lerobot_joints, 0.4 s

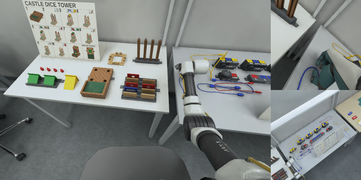R joints 38 10 66 3 -64 6, 637 -341 776, -1 -3 -100, 98 -17 0, 6, tips 18 32 106, 18 62 108, 6 43 74, -10 40 66, -21 39 59. Torso joints 306. Base. Head -1 51. Camera 99 -4 1395, 57 0 -82, -1 -100 0
{"j1.pos": 37.7, "j2.pos": 10.4, "j3.pos": 66.2, "j4.pos": 3.1, "j5.pos": -63.7, "j6.pos": 5.9, "grip.pos": 6, "thumb_x.pos": 17.6, "thumb_y.pos": 32.0, "thumb_z.pos": 106.2, "index_x.pos": 17.8, "index_y.pos": 62.2, "index_z.pos": 107.8, "middle_x.pos": 6.5, "middle_y.pos": 43.4, "middle_z.pos": 74.2, "ring_x.pos": -9.8, "ring_y.pos": 40.3, "ring_z.pos": 66.1, "little_x.pos": -21.0, "little_y.pos": 39.3, "little_z.pos": 59.5, "t1.pos": 306.3, "forward.pos": 0.0, "left.pos": 0.0, "turn_left.pos": 0.0, "pan.pos": -0.5, "tilt.pos": 51.2}

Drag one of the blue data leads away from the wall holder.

{"j1.pos": 37.6, "j2.pos": 10.3, "j3.pos": 65.7, "j4.pos": 3.0, "j5.pos": -63.2, "j6.pos": 5.9, "grip.pos": 0, "thumb_x.pos": 17.6, "thumb_y.pos": 37.0, "thumb_z.pos": 106.2, "index_x.pos": 18.9, "index_y.pos": 57.2, "index_z.pos": 107.4, "middle_x.pos": 6.4, "middle_y.pos": 43.2, "middle_z.pos": 74.2, "ring_x.pos": -9.8, "ring_y.pos": 40.3, "ring_z.pos": 66.1, "little_x.pos": -20.7, "little_y.pos": 39.3, "little_z.pos": 59.5, "t1.pos": 306.3, "forward.pos": 0.1, "left.pos": -0.3, "turn_left.pos": 0.0, "pan.pos": -0.5, "tilt.pos": 51.2}
